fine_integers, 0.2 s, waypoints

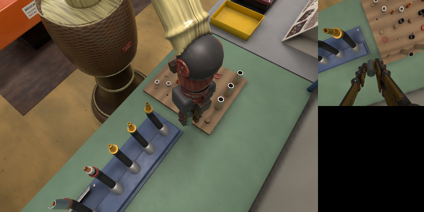R 633 -196 145, 1 0 -100, 37 93 1, 24. Camera 719 -423 711, -29 33 -90, 82 58 -5
63347,-19567,14473,5833,30764,99,2366

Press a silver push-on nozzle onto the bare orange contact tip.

60893,-25029,17492,677,31394,48,1169
